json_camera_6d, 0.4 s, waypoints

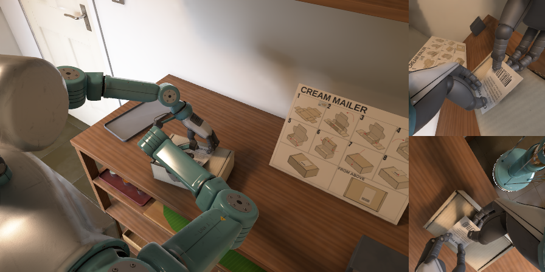R -43 83 1001, 40 -20 89, -10 96 26, 17, tips 15 30 124, 21 64 125, 4 60 124. L -6 41 1068, 8 69 72, -93 -22 31, 29, tips 14 -25 124, 21 -69 126, 4 -70 125. Base. Camera 847, -3 -74 -68
{"right": {"position": [-0.043, 0.083, 1.001], "rotation": [0.910, 0.195, -0.367, -0.101, 0.960, 0.261], "gripper": 0.017, "thumb": [0.015, 0.030, 0.124], "index": [0.021, 0.064, 0.125], "middle": [0.004, 0.060, 0.124]}, "left": {"position": [-0.006, 0.041, 1.068], "rotation": [-0.367, 0.690, -0.624, -0.927, -0.217, 0.305], "gripper": 0.029, "thumb": [0.014, -0.025, 0.124], "index": [0.021, -0.069, 0.126], "middle": [0.004, -0.070, 0.125]}, "base": [0.000, 0.000, 0.000]}

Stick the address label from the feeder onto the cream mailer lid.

{"right": {"position": [-0.044, 0.089, 0.999], "rotation": [0.910, 0.190, -0.370, -0.098, 0.963, 0.253], "gripper": 0.021, "thumb": [0.015, 0.030, 0.124], "index": [0.021, 0.063, 0.125], "middle": [0.004, 0.070, 0.126]}, "left": {"position": [-0.007, 0.044, 1.071], "rotation": [-0.367, 0.690, -0.624, -0.928, -0.223, 0.300], "gripper": 0.031, "thumb": [0.015, -0.024, 0.124], "index": [0.021, -0.070, 0.126], "middle": [0.004, -0.070, 0.125]}, "base": [0.000, 0.000, 0.000]}
